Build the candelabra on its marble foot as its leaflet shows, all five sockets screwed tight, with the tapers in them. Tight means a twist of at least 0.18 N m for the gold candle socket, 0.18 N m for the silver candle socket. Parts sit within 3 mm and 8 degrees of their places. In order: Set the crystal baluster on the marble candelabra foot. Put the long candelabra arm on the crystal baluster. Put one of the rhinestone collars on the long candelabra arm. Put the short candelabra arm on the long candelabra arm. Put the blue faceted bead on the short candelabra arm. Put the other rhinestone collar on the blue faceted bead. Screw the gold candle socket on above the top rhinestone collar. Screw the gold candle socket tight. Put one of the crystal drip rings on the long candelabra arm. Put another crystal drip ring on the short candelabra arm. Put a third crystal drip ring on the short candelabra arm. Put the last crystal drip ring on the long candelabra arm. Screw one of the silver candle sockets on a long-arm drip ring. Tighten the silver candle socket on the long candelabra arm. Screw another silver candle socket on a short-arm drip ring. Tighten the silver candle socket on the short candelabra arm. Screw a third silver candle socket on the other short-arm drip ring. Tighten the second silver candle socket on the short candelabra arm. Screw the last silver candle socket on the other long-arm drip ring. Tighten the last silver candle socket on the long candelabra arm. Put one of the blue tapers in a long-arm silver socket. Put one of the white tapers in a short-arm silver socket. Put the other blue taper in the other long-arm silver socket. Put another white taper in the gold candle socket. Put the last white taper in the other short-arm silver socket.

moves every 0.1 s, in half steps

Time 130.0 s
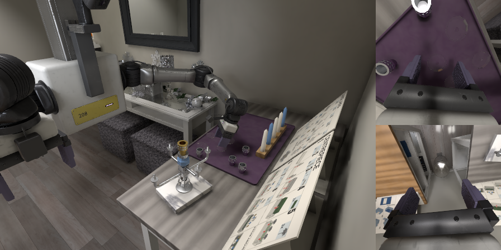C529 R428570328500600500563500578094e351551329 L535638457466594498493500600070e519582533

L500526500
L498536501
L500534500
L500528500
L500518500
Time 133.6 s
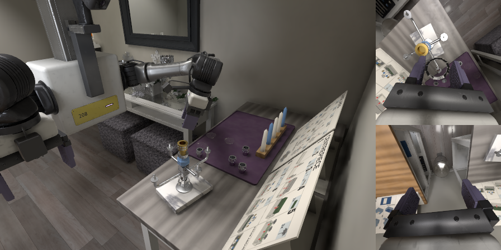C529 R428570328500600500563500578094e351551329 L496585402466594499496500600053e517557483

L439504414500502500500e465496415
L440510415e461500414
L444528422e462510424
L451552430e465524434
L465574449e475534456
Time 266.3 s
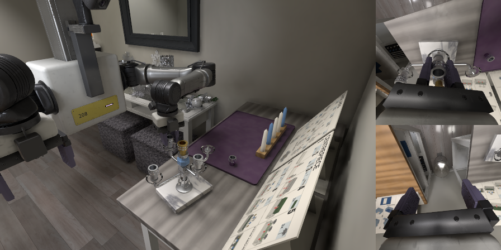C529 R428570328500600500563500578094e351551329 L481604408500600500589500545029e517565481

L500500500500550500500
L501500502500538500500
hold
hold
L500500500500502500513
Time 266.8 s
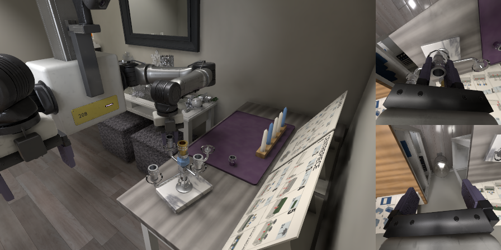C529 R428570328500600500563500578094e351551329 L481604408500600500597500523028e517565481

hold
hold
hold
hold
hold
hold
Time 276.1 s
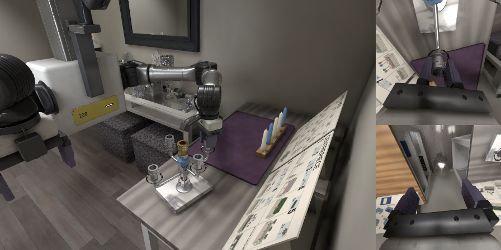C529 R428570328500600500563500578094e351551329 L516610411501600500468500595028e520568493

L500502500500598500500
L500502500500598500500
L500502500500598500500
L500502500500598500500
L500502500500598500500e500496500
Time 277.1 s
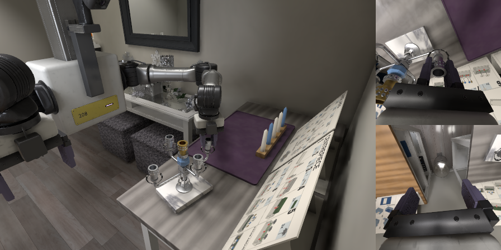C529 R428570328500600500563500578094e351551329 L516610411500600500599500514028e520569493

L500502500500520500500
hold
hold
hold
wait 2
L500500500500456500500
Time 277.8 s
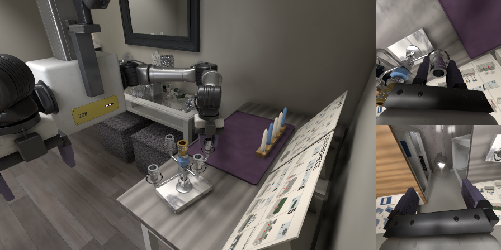C529 R428570328500600500563500578094e351551329 L516610411500600500600500509037e520569493

L500500500500412500500
L500500500500396500500
L500500500500396500500e500494500
L500500500501396502500
L500498500499396503500
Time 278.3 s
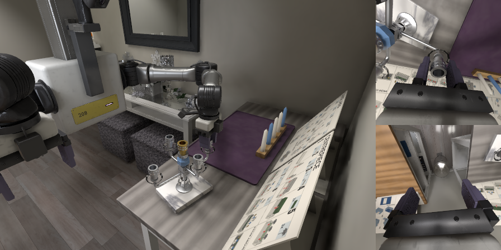C529 R428570328500600500563500578094e351550329 L516610411500600500548500588037e520568493

L501500502500396500500
L501500502500396500500
L500500500500396500500
L500500500500396500500e499490498
L500500500500396500500
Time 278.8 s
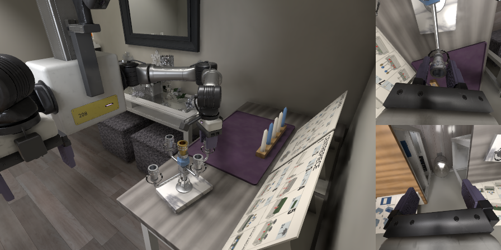C529 R428570328500600500563500578094e351551329 L516610411500600500462500593037e520568493

L500498500501396502500
L500498500501396502500
L500500500500396500500
L500502500500396500500
L500500500500396500500
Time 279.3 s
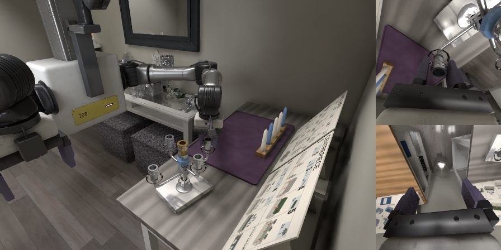C529 R428570328500600500563500578094e351551329 L516610411500600500402500520037e520567493

L500500500500396500500
L500500500500396500500
L500500500500396500500
L500500500501396502500e499488498
L500500500501398502500
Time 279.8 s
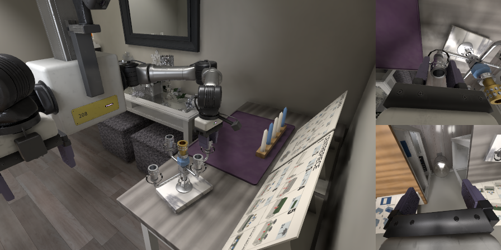C529 R428570328500600500563500578094e351551329 L516610411500600500437499422037e520566493

L500498500500396500500
L500500500500396500500
L500500500500396500500
L500500500500396500500
L500500500501396502500
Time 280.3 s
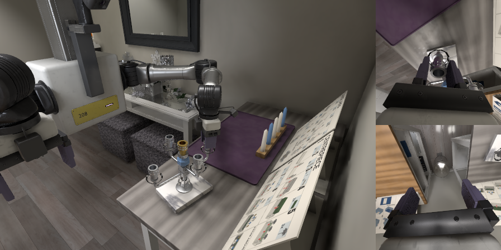C529 R428570328500600500563500578094e351551329 L516610411500600499530499405037e520565493

L500500500501396502500
L500500500503396501500
L500500500502396499500
L500500500500404500462
L500500500500440500500
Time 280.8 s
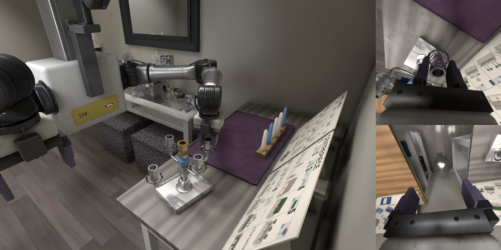C529 R428570328500600500563500578094e351551329 L516610411500600500594500466037e520565493

L500500500500478500500
hold
hold
hold
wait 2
L500500500500544500500
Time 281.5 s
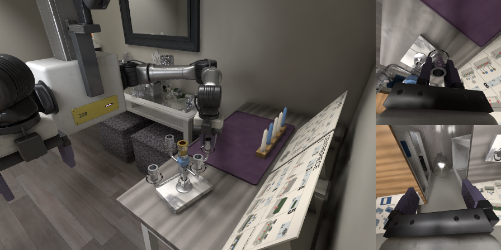C529 R428570328500600500563500578094e351551329 L516610411500600500595500470029e520565493

L500500500500590500500e499494498
L500500500500604500500
L500500500500604500500
L500500500500606500500
L500500500500606500500
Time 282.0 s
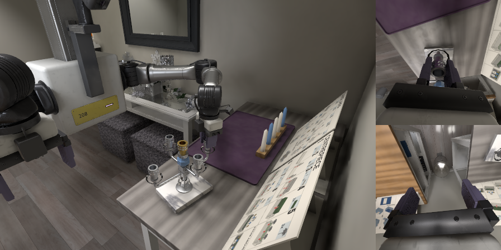C529 R428570328500600500563500578094e351551329 L516610411500600500543500410029e520565493

L500500500500604500500
L500500500500604500500
L500500500498606501500
L500500500498606501500
L500500500500604500500
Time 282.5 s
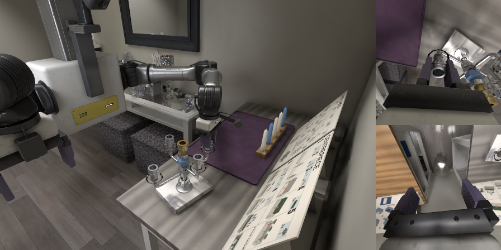C529 R428570328500600500563500578094e351551329 L516610411500600500439500421029e520567493

L500500500500604500500e500498500
L500500500498606501500
L501500502498606501500
L501500502500604500500
L501500502500604500500
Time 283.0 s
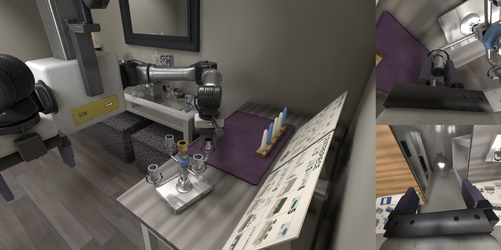C529 R428570328500600500563500578094e351551329 L516610411500600500400500498028e520567493

L500500500498606501500
L500500500500606500500
L501500502500604500500
L501500502500604500500e500498500
L501500502500606500500
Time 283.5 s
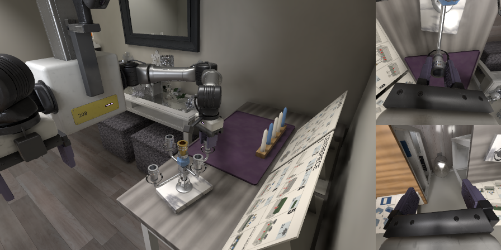C529 R428570328500600500563500578094e351551329 L516610411500600500452500588028e520568493

L500500500500606500500
L500500500500604500500
L500500500498604501500
L500500500498606501500
L500500500500606500500e500498500
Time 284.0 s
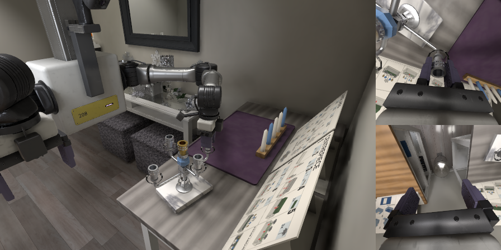C529 R428570328500600500563500578094e351551329 L516610411500600500548500588028e520569493

L500500500500606500500
L500500500498604501500
L500500500498604501500
L500500500498598501510
L500500500498562501509
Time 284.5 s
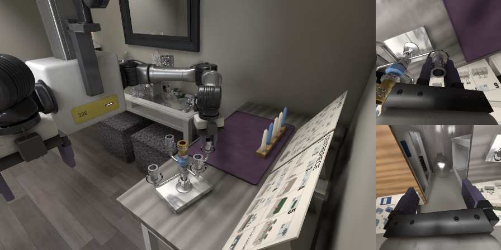C529 R428570328500600500563500578094e351551329 L516610411500600500600500510028e520569493

hold
hold
L500500500500500500500
hold
hold
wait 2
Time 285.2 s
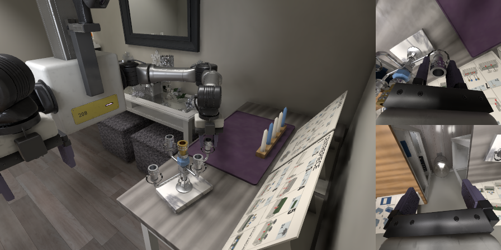C529 R428570328500600500563500578094e351551329 L516610411500600500600500500037e520569493

L500500500500456500500
Re501500502 L500500500500412500500e501494502
L500500500500396500500
L501500502500396500500
L500500500501396502500
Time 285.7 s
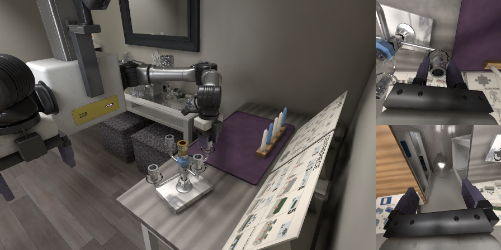C529 R428570328500600500563500578094e351551329 L516610411500600500575500566037e520568493

L500500500501396502500
L500500500500396500500
L500500500500396500500
L500500500500396500500e500494500
L500500500500396500500
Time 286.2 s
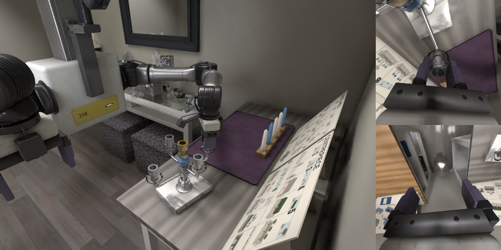C529 R428570328500600500563500578094e351550329 L516610411500600500476500597037e520568493

L500500500500396500500
L500502500500396500500
L500500500500396500500
L500500500500396500500
L500500500500396500500e499490498
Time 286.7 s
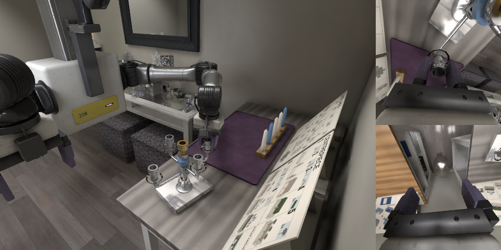C529 R428570328500600500563500578094e351550329 L516610411500600500406500534037e520568493

L500500500500394500500
L500498500500394500500
L500498500500396500500
L500500500500396500500
L500500500501396502500
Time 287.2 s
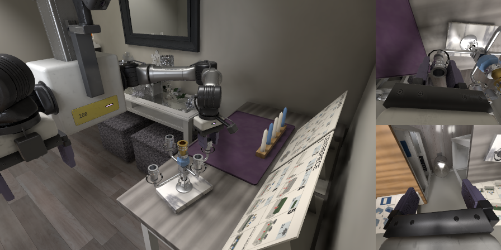C529 R428570328500600500563500578094e351551329 L516610411500600500420500440037e520567493

L500500500501396502500
L500500500500396500500
L500500500500396500500
L500500500500396500500
L500500500502396499500e499492498
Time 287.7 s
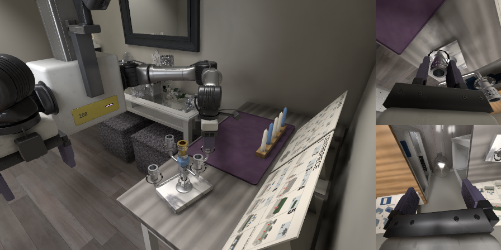C529 R428570328500600500563500578094e351551329 L516610411500600499497499400037e520567493

L500500500502396499500
L500500500500396500500
L500500500500396500500
L500500500501396502500
L499500498500402500463e499494498
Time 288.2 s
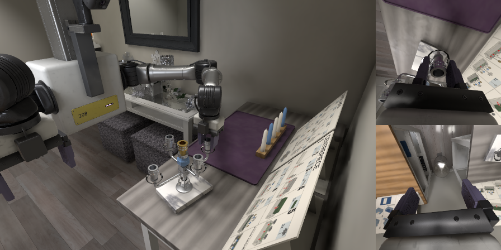C529 R428570328500600500563500578094e351550329 L516610411500600500587500450037e520566493

L500500500500440500500
L500500500500478500500
hold
hold
hold
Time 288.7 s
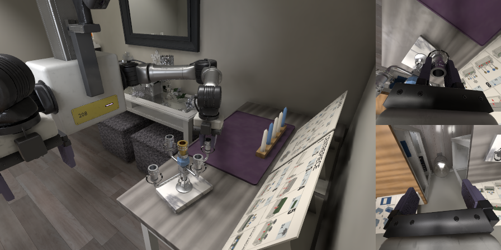C529 R428570328500600500563500578094e351550329 L516610411500600500594500467029e520565493

hold
hold
L500500500500544500500
L500500500500588500500
L500500500500604500500
L500500500500604500500
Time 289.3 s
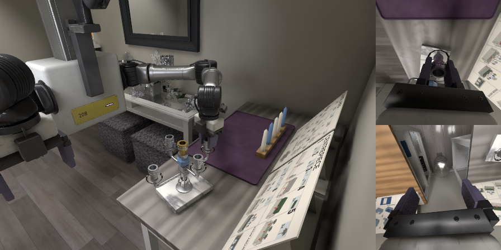C529 R428570328500600500563500578094e351550329 L516610411500600500565500424029e520566493

L500500500500604500500
L500500500498606501500
L500500500498606501500e500496500
L500500500500604500500
L500500500500604500500
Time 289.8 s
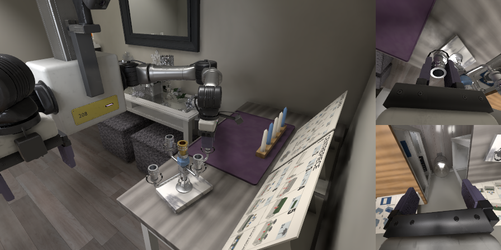C529 R428570328500600500563500578094e351550329 L516610411500600500462500407029e520566493

L500500500500604500500
L500500500498604501500
L501500502498604501500
L501500502498604501500
L500500500498604501500
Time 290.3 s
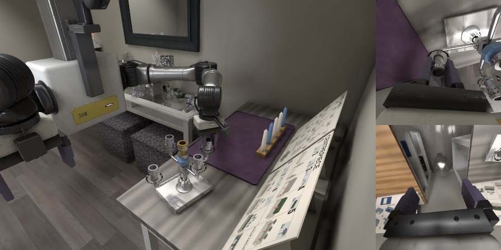C529 R428570328500600500563500578094e351550329 L516610411500600500404500471029e520567493

L500500500498604501500
L501500502498604501500
L501500502500604500500e500496500
L501500502500604500500
L501500502500606500500
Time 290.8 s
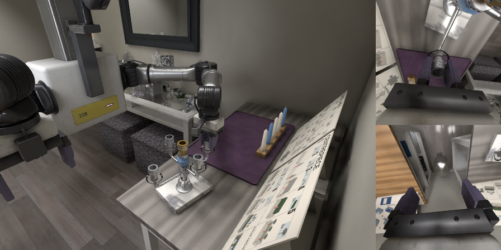C529 R428570328500600500563500578094e351551329 L516611411500600500430500571029e520568493

L501500502500606500500
L501500502500604500500
L501500502500604500500
L501500502500604500500
L502500499500604500500
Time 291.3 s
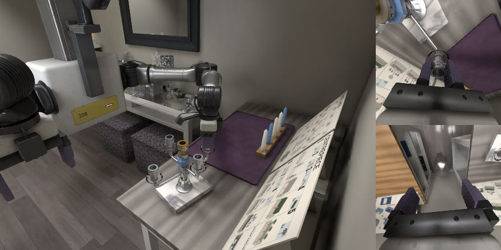C529 R428570328500600500563500578094e351550329 L516611411500600500521500598029e520569493

L502500499500604500500e499494498
L502500499498604501500
L500500500498604501500
L500500500500606500500
L500500500498606501500
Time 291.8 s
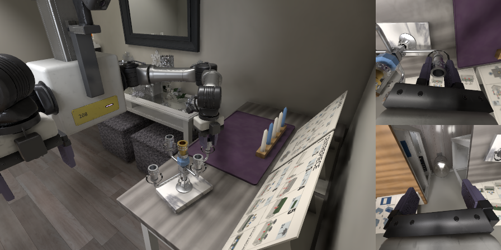C529 R428570328500600500563500578094e351551329 L516611411500600500593500536029e520569493

L500500500498598501510
L500500500500560500508
L500500500500520500500
hold
hold
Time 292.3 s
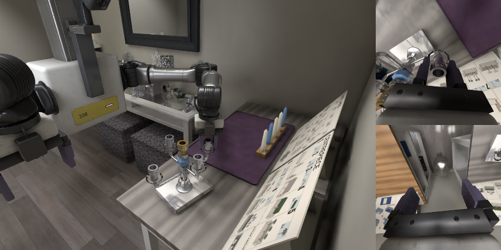C529 R428570328500600500563500578094e351551329 L516611411500600500600500500037e520569493

hold
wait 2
L500500500500454500500
L500500500500408500500
L500500500500392500500e500494500
L500500500500390500500
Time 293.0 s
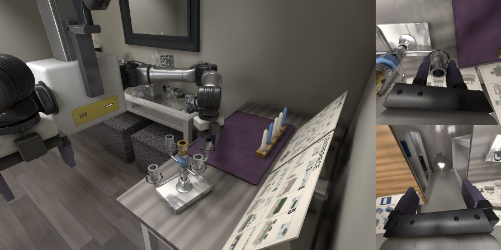C529 R428570328500600500563500578094e351551329 L516611411500600500585500552037e520569493

L502498499500390500500
L500500500500390500500
L500500500500390500500
L500500500500390500500
L500500500500390500500e500496500
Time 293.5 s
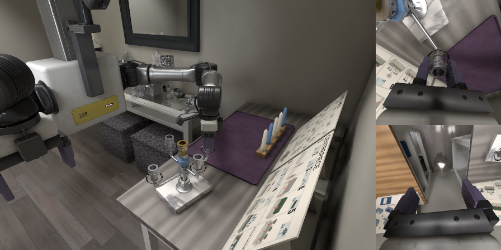C529 R428570328500600500563500578094e351550329 L516611411500600500508500600037e520569493

L500500500500390500500
L500500500500390500500
L500502500500390500500
L500500500500390500500e500496500
Re502506499 L500500500500390500500
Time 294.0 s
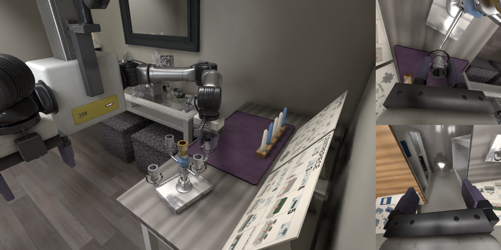C529 R428570328500600500563500578094e351550329 L516611411500600500413500548037e520568493

L500500500500390500500e500496500
L500500500500392500500
L500498500500390500500
L500502500500390500500
L500500500500390500500e499492504
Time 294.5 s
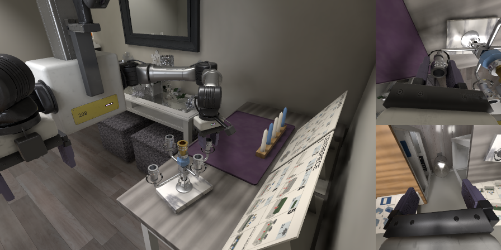C529 R428570328500600500563500578094e351551329 L516611411500600500409500458037e520568493

L500500500500390500500
L501498502500390500500
L500498500500390500500
L500500500500390500500
L500502500500390500500
